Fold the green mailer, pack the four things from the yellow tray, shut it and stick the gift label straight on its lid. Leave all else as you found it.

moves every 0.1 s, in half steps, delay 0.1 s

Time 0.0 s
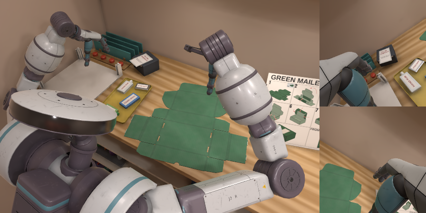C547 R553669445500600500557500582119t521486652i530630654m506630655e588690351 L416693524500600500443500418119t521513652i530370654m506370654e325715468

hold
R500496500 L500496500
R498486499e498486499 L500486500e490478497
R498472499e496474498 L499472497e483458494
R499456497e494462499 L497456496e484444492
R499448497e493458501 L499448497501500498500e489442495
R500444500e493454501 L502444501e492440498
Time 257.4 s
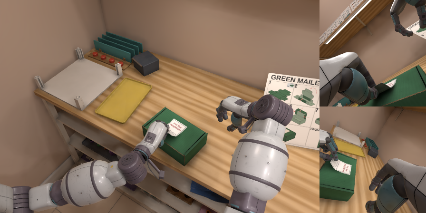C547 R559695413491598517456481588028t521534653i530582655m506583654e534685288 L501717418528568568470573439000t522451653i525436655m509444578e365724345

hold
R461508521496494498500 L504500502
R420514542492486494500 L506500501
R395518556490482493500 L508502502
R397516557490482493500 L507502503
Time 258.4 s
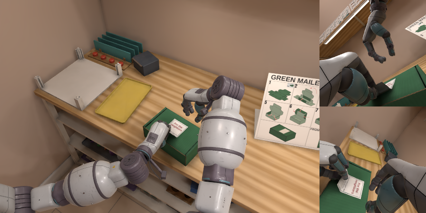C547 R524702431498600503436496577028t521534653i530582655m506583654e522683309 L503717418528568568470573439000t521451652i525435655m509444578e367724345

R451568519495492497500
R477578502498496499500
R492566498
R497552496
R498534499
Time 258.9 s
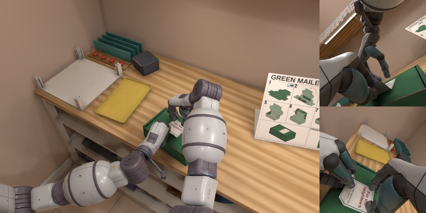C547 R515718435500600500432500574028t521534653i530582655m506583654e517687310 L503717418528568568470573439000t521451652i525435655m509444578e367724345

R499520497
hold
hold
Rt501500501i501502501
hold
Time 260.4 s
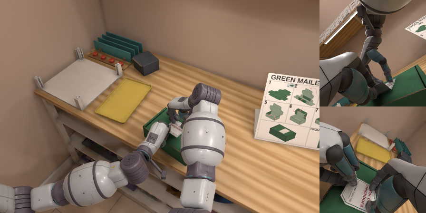C547 R514719435500600501432500574028t521534653i530582654m506582654e517687310 L503717418528568568470573439000t522451652i525435655m509444578e367724345

hold
Lt500501500i500499500
Lt500502500i500499500
Lt500506500i499494499m500500501
Lt500510500i499491499m500501506
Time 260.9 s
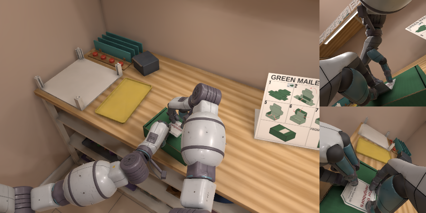C547 R514719435500600501432499574028t521534653i530582655m506582654e517687310 L503717418528568568470573439000t521453652i525433655m509444578e367724345

Rm499501500 Lt500511501i499492500m500503506
Rt503500501 Lt500509501m500501508
L503502504t501506501m500499505
Lm500499505
Rm501500500 Lt502502501
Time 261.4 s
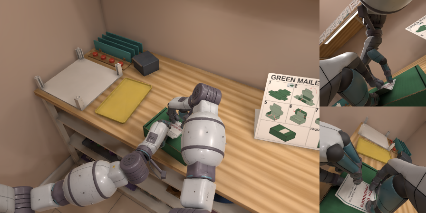C547 R514719435500600501432500574028t521534654i530582655m505583654e517687310 L503717418528568568470573439010t520465653i524425655m509445588e367724345

Rt503499500 Lt502500501m500500503
Lm500500502
L498502499t502502500i499497500m500500502
L491502491t502502500
L481500480t502504500i499495500m500501501
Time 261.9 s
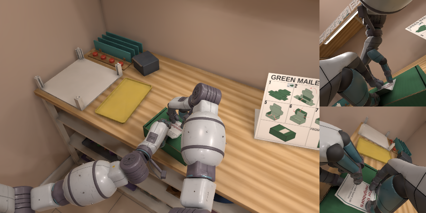C547 R514719435500600501432500574028t522534653i530582655m506582654e517687310 L502717418528568568470573439011t522465654i523423655m509445592e367724345

R501520498 L468496465
L458488462t499507499i500496500e457504484
Rt496500500 L452480470t496509499i499497500
Rt495500500 L446466496t495507499i500497500
Rt494500500 L441450530t494506499i499496500
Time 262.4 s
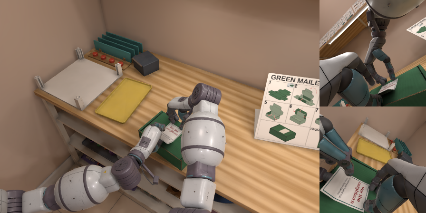C547 R514719435499600500432499574028t526534653i530582655m506582654e517687310 L494715412528568568471574439020t525472653i523418655m509446593e357725342

Rt494499500 L438444555t496505499i499495500e452480546
Rt494499500 L442444565t497505500i499495500e452476555
Rt493499500 L442444565t499505500i499495500e453474553
L443442564t500505500i500496500e453472551
Rt493499500 L443442564t501505500i500495500
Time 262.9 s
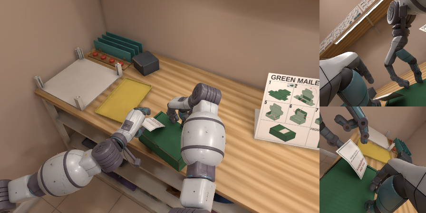C547 R514719435500600500433500574027t523534653i530582654m506582654e517687310 L476699427528568568470573439032t519481652i522410655m509446593e345719354

L442442565t501504500i499496500
Rt494498500 L455456552
L478478527t501501501
Rt494498500 Lt501500501
L504502502t502498501
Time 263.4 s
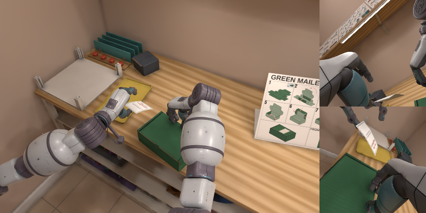C547 R514719435500600500433500574028t522534653i530581654m506582654e517687310 L467689437528568567470573438038t520485653i521406655m509446593e338714362

Ri500503501 Lt501497500
Ri500503501 Lt501497500
hold
Lt500498500
Ri500504501 Lt500498500
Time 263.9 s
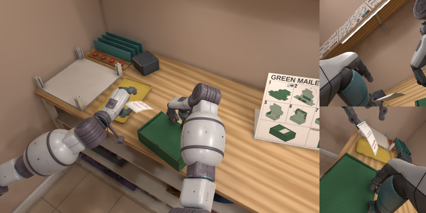C547 R514719435500600500433500574028t520534653i530582655m506582654e517687310 L467689437528568568470573439035t522481653i521406655m509446593e338714362

Rt496498500
hold
hold
Rt497498500
hold
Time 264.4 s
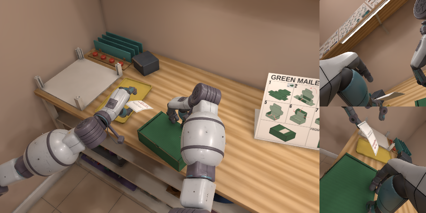C547 R514719435500600501433499574028t520534653i530582655m506582654e517687310 L467689437528568568470573439034t522480653i521406655m509446593e338714361

R504502500
R504464500t498498500
R512432494500502500500t501499500
R527418482504506502500t503501500i500499499e534480485
R548442461505510504500t503501500i500497499e541494460 L507504490498502499500
R568464446508514506500e540508439 L529508476496504498500e519506498
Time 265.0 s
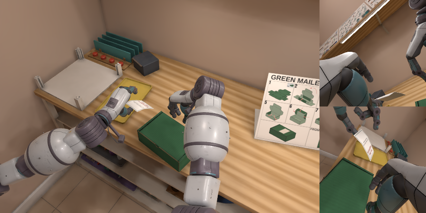C547 R518706432500600502434498576030t520533653i530584655m506582654e523684307 L467689437528568568470573438033t522480653i521406655m509446593e339714362

R580478439510518507500t501501500 L549508466497504496500e537512493
R586482437509518509500 L557508465497504496500t499500500
R584484436507518508500 L556512462495504496500
R583478438508518506500 L552510465495506496500
R579478436510518507500 L550514464495504496500e541512484
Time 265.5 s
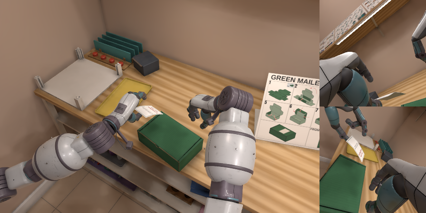C547 R540699416494599511449487585028t521534653i530582655m506582654e531688289 L481691428534569564470572437034t521480653i521406655m509446593e349718358

R581480437510518507500 L548520470
R567486448508514506500 L548526474498502499500
R538494472503508504500 L546530478
L544534481t500501499
L544534481t501501499
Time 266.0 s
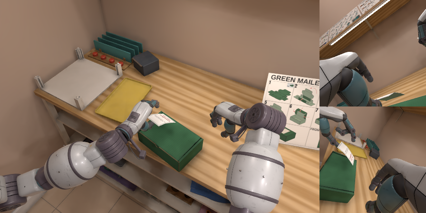C547 R553695406491598518458480589028t521534653i530582655m506582654e534690278 L492696421535570562470571437034t521480653i521406655m509446593e359721353

L536528486e528508487
L520516490e513502495
R501502498 Le502500501
Lt500500501
Lt500499501
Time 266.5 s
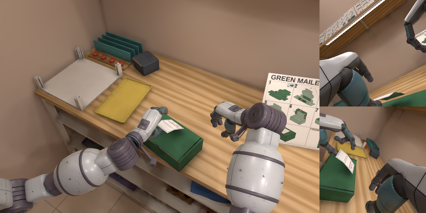C547 R553695406492598517458481589028t521534653i530582655m506582654e534690278 L498701419535570562470572437035t522481653i521406655m509446593e363722352

hold
hold
L498504499
hold
L498502499
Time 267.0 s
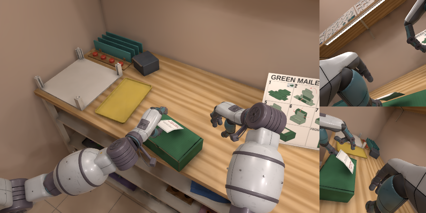C547 R553695406492598517458481589028t521534653i530582655m506582654e534690278 L498701419535570562470571437034t522480653i521406655m509446593e363722351

hold
Lt499500500
hold
hold
hold
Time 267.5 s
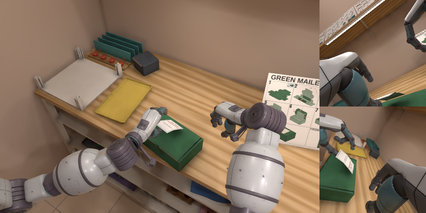C547 R552695406492598517458481589028t521534653i530582655m506582654e534690278 L498701418535570562470572437034t521480653i521406655m509446593e363722351

L502514501
L503526499
L500534496
L495530491
L491530491t500501500
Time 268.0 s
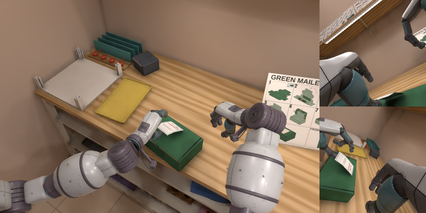C547 R553695406492598517458481589028t521534653i530582655m506582654e534690278 L498706418535570562470571437034t521480653i521406655m509446593e361723349

L491530491e483502490
L493530492t501501500e484502492
L494526495e488502492
L497518496e492502494
hold
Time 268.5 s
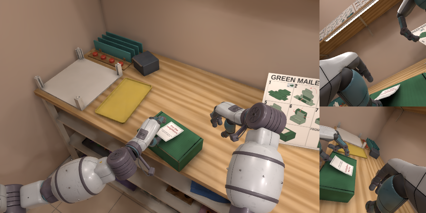C547 R552696406492598517458481589028t521534653i530582655m506582654e534690278 L496713416535570562470571437034t522481653i521406655m509446593e358723346

hold
hold
hold
L500496496500498500500t499499500i500502500
L502494492500496500500t500496500i501504500
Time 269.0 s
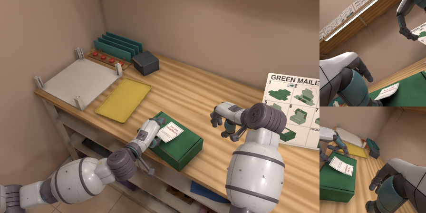C547 R552695406492598517458481589028t521534653i530582655m506582654e534690278 L496713416535570562470572437034t522481653i521406655m509446593e358723346

L504494491t500492499i501507499m500500497
L503498493m500501496
L500502496t500494499i500506499m500500496
L499504497t500499500i500501500m500500496
L499504497t500498500i500502500m500500496
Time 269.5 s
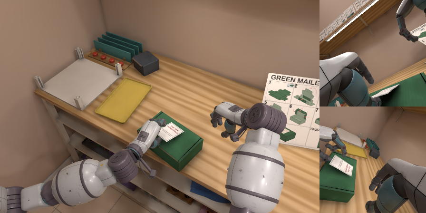C547 R553695406492598517458481589028t521534653i530582655m506582654e534690278 L497712414534570563471571436022t522472652i523414654m509446588e359724345

L500504496t500501500i500499500m500500496
L501504494t500498500i500501500m500500496
L500504496t500501500i500499500m500500496
L500504496t500498500i500501500m500500496
L499504497t500501500i500499500m500499497
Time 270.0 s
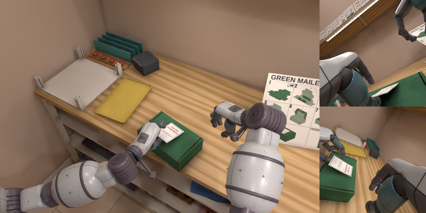C547 R553695406492598517458481589028t521534653i530582655m506582654e534690278 L497713413534570563471571436021t522472652i523414654m509446581e359724344

L500504496t500499500i500501500
L500504496t500499500i500502500m500498499
Lt500493499i501507499
Lt500493499i501507499
Lt500493499i501506499
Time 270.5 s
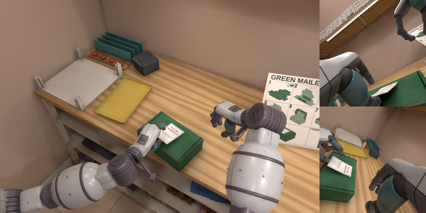C547 R552695406492598517458481589028t521534653i530582655m506582654e534690278 L496714412534570563471572436014t522467652i523420653m509444579e359724343

Lt500495500i500504500
Lt500496500i500503500
Lt500497500i500503500
Lt500496500i500504500
Li501504500
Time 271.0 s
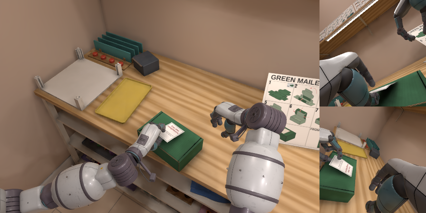C547 R552695406492598517458481589028t521534653i530582655m506582654e534690278 L496714412534570563471571436006t522461652i524425653m509444579e359724343

Lt500496499i501504499
Lt500496499i501504499
Lt499504502i499493502m500502514
Lt499507503
R484504510498498499500 L500502500t499507503
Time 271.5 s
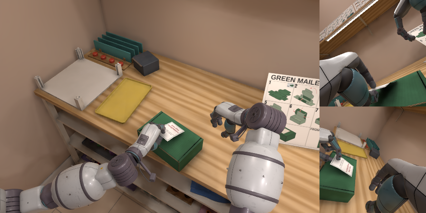C547 R552695406492598517458481589028t521534653i530582655m506582654e534690278 L496714412534570563471571436003t522460652i524425654m509446587e359724343

R450510530495492496500 L500504500500498500500t499504501
R420514546492486494500 L500506500t500502500
R410516554490484493500 L500508500500498500500
R410516554490484493500 L500506500500498500500t500499500
R409518552490484493500 L501504498
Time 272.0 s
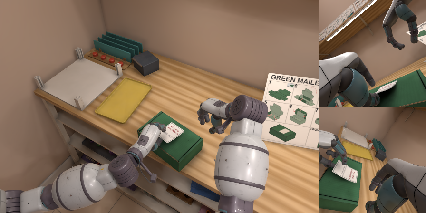C547 R537698415494599511449488585028t521534653i530582655m506582654e530689289 L497715412533570563472572436011t521465654i524422655m509446593e360725342

R411514553490484493500 Lt500498499
R411516553489484495500
R415522548491484496500 Lt500499499
R429538537494488495500 Lt500499500
R451554523497492496500
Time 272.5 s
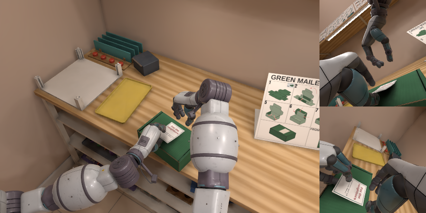C547 R513705428500600501436499577028t521534653i530582655m506582654e523686304 L497716412533570564472572436009t521463653i524422655m509446593e360725341

R474570508
R490570497
R498550495500500500500
R501530498
R500522500
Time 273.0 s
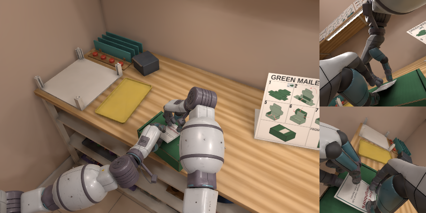C547 R510718428500600500435500576028t521534653i530582655m506582654e519691303 L497716412533570564472572436008t521462653i524422655m509446593e360725341

R500520500
R501520498
L502502501
hold
hold
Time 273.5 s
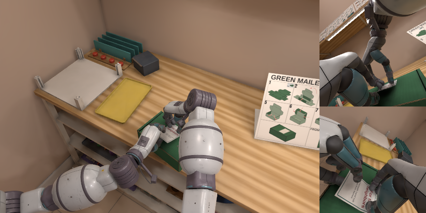C547 R510719429500600500435500576028t521533653i530581654m506582654e519691303 L497716412533570564472572436008t521462653i524422655m509446593e360725341

Ri500501501
Rt501501501m499501501 Lt501500500
Ri500502501 L503498504
L505498504
Rm500501501
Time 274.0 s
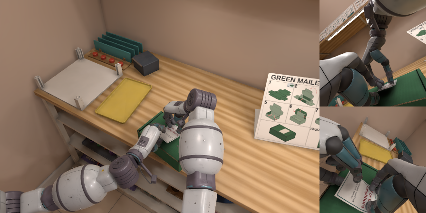C547 R510719429500600500435500576027t521534654i530581655m505582654e519691303 L497716412533570564472572436008t521462653i524422655m509446593e360725341

Rt502500500
hold
R502518501i501503501
R501502498 Lt501501500
R497484496
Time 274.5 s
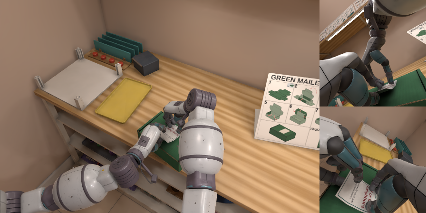C547 R510719429500600500435500576028t521534654i530581655m506582654e519691303 L497716412533570564472572436008t521462653i524422655m509446593e360725341

R485476484i500503500
R473476474t499500500i500500499
R471496468i499498499m500500499 L500498500
R478510476 L502496501
R490518489 L505496504t499499499
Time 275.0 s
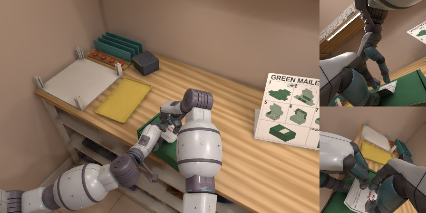C547 R505716423500600500435500576029t522534654i530583654m505583654e519694299 L497715412533570564472572436009t522463653i524422655m509446593e361725342

R497524496 L506498505
R500526500 L505498507
R500526500 L504496506
R500518500 Lt500499500
Lt500497500
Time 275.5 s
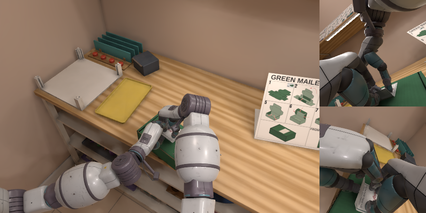C547 R504719423500600500435500576029t522533654i529582654m505583654e518694298 L499714414533570564472572436011t521465653i524422655m509446593e362725343

Ri501500500m501500500 Lt500496500
Rt499501499 Lt500496500
Lt499496499
Ri500501501m500500501
Rm500501501 L500500500t499497499
